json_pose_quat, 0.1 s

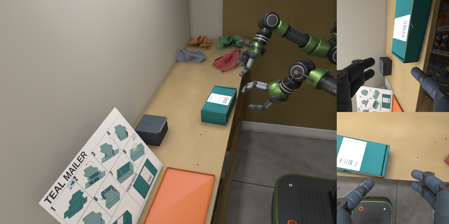R 479 -129 1030, 50 -7 -87, 14 -98 16, 66, tips 0 -43 145, 12 41 147, -12 41 147. L 426 94 1005, 92 -9 -38, -38 4 -93, 65, tips 0 42 145, 12 -40 147, -12 -41 147. Base. Camera 388 1133 1674, 30 -76 -58, -95 -30 -10
{"right": {"position": [0.479, -0.129, 1.030], "rotation": [0.058, 0.962, 0.087, 0.253], "gripper": 0.066, "thumb": [0.000, -0.043, 0.145], "index": [0.012, 0.041, 0.147], "middle": [-0.012, 0.041, 0.147]}, "left": {"position": [0.426, 0.094, 1.005], "rotation": [0.374, -0.557, 0.615, -0.414], "gripper": 0.065, "thumb": [0.000, 0.042, 0.145], "index": [0.012, -0.040, 0.147], "middle": [-0.012, -0.041, 0.147]}, "base": [0.000, 0.000, 0.000]}

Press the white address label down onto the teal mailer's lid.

{"done": true}
